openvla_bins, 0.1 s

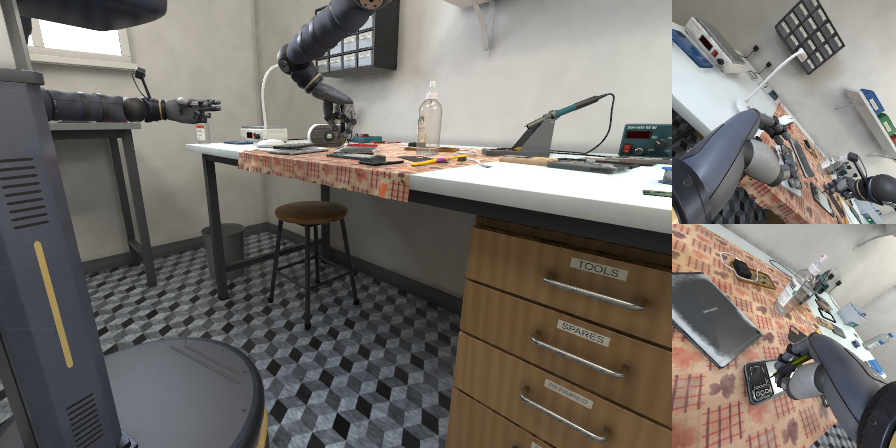R 13 -247 932, 11 95 30, 99 -14 5, 0, tips 15 41 123, 25 60 125, 6 52 123, -10 43 56, -22 42 50. L -382 -367 1049, 97 7 -23, -24 28 -93, 35, tips 15 -22 124, 24 -72 125, 6 -72 125, -10 -40 66, -22 -39 59. Base. Camera 856, 0 -96 -29

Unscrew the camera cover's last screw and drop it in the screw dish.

128 128 128 128 128 128 0 128 128 128 128 128 128 128 128 128 128 128 128 128 128 128 128 128 128 128 128 128 92 128 128 128 128 128 128 128 128 128 128 128 128 128 128 128 128 128 128
